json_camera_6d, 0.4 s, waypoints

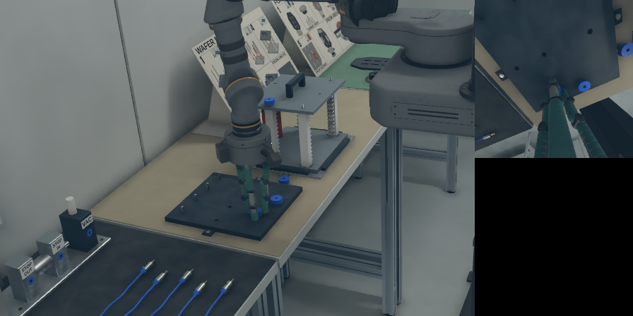R 42 118 1602, 11 89 45, 19 -46 87, 25. Base. Camera 841, -10 -89 -45
{"arm": {"position": [0.042, 0.118, 1.602], "rotation": [-0.976, 0.009, 0.217, 0.188, -0.461, 0.867], "gripper": 0.025}, "base": [0.000, 0.000, 0.000]}

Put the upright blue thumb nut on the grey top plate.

{"arm": {"position": [0.053, 0.055, 1.600], "rotation": [-0.969, 0.193, -0.154, -0.224, -0.421, 0.879], "gripper": 0.000}, "base": [0.000, 0.000, 0.000]}
